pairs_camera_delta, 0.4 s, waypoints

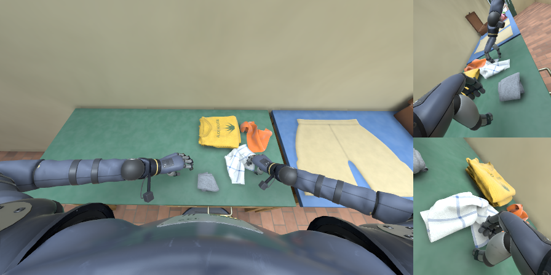R 245 163 737, -4 47 88, -48 -78 39, 35, tips 14 21 124, 21 71 125, 4 71 125, -12 69 121, -28 71 110. L -101 150 617, 23 42 88, -88 47 1, 45, tips 15 -17 124, 21 -77 125, 4 -77 126, -13 -77 122, -28 -79 109. Base. Head 3 58. Camera 1528, 0 -53 -85

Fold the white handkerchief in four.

R: position x=+0 y=+2 z=+4 rotation rx=+0.3 ry=-0.1 rz=+0.1 grip=-32 thumb thumb_x=+2 thumb_y=+22 thumb_z=-5 index index_x=+0 index_y=-12 index_z=-3 middle middle_x=+0 middle_y=-8 middle_z=-2 ring ring_x=+0 ring_y=-6 ring_z=+0 little little_x=+0 little_y=-4 little_z=+0 | L: position x=+0 y=-1 z=+0 grip=+1 thumb thumb_x=+0 thumb_y=+0 thumb_z=+0 index index_x=+0 index_y=+0 index_z=+0 middle middle_x=+0 middle_y=+0 middle_z=+0 ring ring_x=+0 ring_y=+0 ring_z=+0 little little_x=+0 little_y=+0 little_z=+0 | base forward=+0 left=+0 turn_left=+0.0 | head pan=-0.2 tilt=+0.0
